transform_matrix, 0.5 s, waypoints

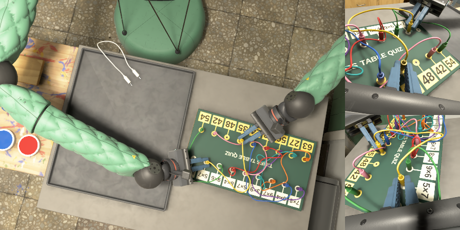R 823 188 71, -14 84 -53, 99 17 0, 11. L 744 318 72, 48 -69 -54, -82 -57 0, 11. Base. Camera 801 86 1137, -13 0 -99, -1 100 0
right matrix: -0.086 0.986 -0.143 0.823 0.524 0.167 0.835 0.188 0.847 -0.003 -0.531 0.071; gripper: 0.011
left matrix: 0.304 -0.822 0.482 0.744 -0.441 -0.570 -0.693 0.318 0.844 -0.002 -0.536 0.072; gripper: 0.011
base: 0.000 0.000 0.000

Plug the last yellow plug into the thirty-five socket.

right matrix: -0.089 0.987 -0.133 0.824 0.529 0.160 0.833 0.187 0.844 0.004 -0.537 0.057; gripper: 0.000
left matrix: 0.311 -0.823 0.475 0.744 -0.447 -0.568 -0.691 0.318 0.838 0.002 -0.545 0.057; gripper: 0.000
